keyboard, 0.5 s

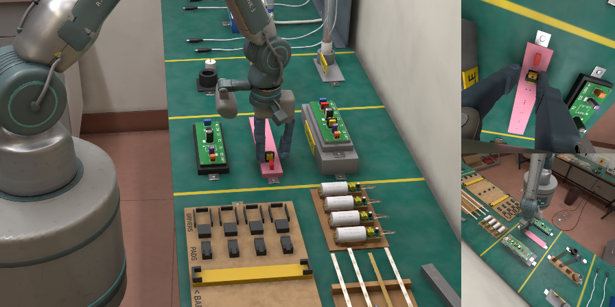R 69 908 1415, -1 100 0, -100 -1 -10, 32. Camera 1734, 0 54 84, 100 0 0

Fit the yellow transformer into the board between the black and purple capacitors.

> r1 w1 x19
